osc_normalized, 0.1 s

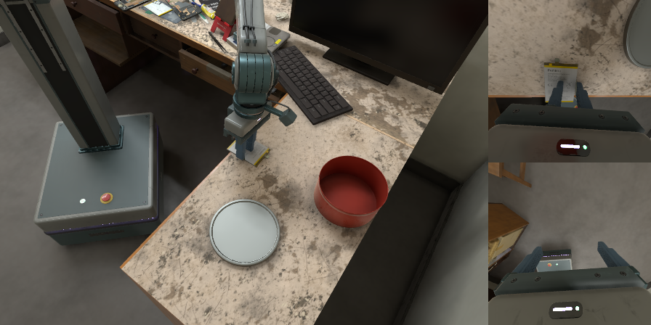R 724 -245 138, 0 0 -100, 0 -100 0, 110. L 419 547 19, 10 -8 -99, 70 -70 13, 25. Camera 886 473 642, -57 9 -82, 15 99 1

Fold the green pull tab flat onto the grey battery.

[-0.003, 0.000, 0.002, 0.000, 0.000, 0.000, -1.00, -0.007, 0.008, 0.005, -0.044, -0.044, -0.004, 0.77]
